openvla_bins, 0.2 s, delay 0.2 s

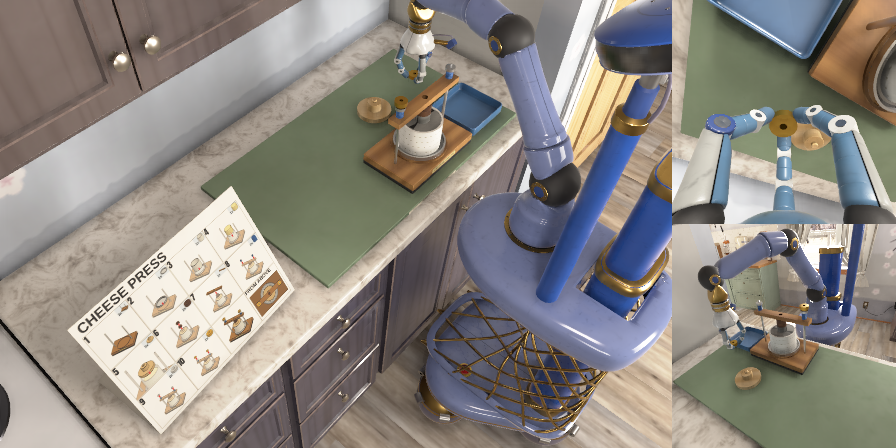R 220 -420 1748, 1 63 78, -70 56 -44, 25, tips 0 -21 146, 17 10 146, -18 11 146. Base. Camera 1231, -1 -62 -78

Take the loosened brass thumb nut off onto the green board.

128 142 147 128 152 157 19 128 128 128 128 128 128 128 128 128 128 128 128
